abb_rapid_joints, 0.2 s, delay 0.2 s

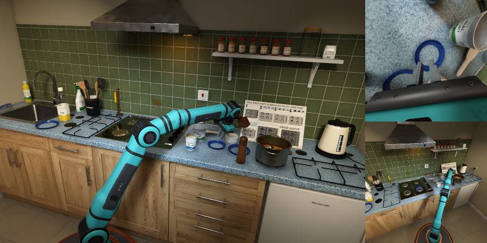R joints 27 26 62 21 94 -4, 847 -306 95, 12 33 -94, 34 87 35, 16. Base. Camera -440 -897 720, 77 53 -36, 58 -81 3
MoveAbsJ [26.5,25.6,62.4,20.5,93.9,-4.3], vmax, fine, tool0;
g_MoveTo 16.1;
Set_base [0.0,0.0,0.0];

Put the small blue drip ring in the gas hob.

MoveAbsJ [27.5,28.1,59.6,20.5,94.7,-6.6], vmax, fine, tool0;
